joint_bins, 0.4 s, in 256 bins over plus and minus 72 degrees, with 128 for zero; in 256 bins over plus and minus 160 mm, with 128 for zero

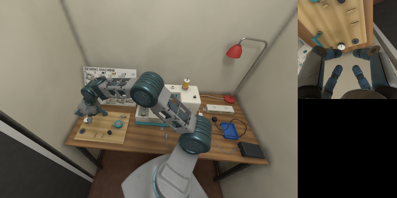R joints 60 -102 43 73 -3 37 -40, 576 261 907, 30 32 -90, 4 93 35, 45, tips 0 -32 158, 32 0 158, 0 32 158, -32 0 158. Torso joints 561. Base. Head -26 47. Camera 11 128 1533, 61 -30 -74, -44 -90 0

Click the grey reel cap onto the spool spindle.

65 186 161 87 130 170 121 72 128 128 128 128 128 128 128 128 128 128 128 128 128 128 128 128 128 128
